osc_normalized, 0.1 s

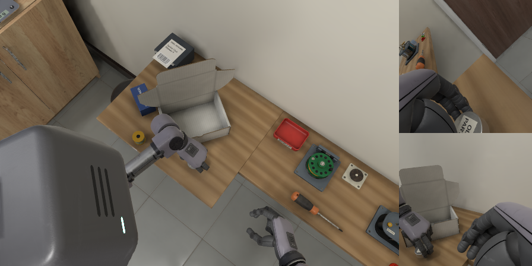R 440 -132 212, -30 61 -74, 81 57 14, 30, tips 15 24 124, 22 69 125, 5 69 125, -11 40 66, -27 38 60. L 441 149 32, 13 4 -99, -27 96 0, 41, tips 15 -17 124, 23 -73 126, 5 -73 126, -11 -40 60, -27 -38 54. Base. Camera 259 -103 1132, 23 28 -93, 80 -60 1

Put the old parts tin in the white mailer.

[0.000, 0.000, 0.000, 0.000, 0.000, 0.000, 0.39, 0.000, 0.000, 0.000, 0.000, 0.000, 0.000, 0.000, 0.000, 0.000, 0.000, 0.000, 0.000, 0.000, 0.000, 0.000, -0.003, 0.035, 0.114, 0.000, -0.002, 0.060, 0.45, 0.000, 0.000, 0.000, 0.000, 0.000, 0.000, 0.000, 0.000, 0.000, 0.000, -0.003, -0.006, 0.000, 0.000, 0.000, 0.000, 0.000, 0.000]
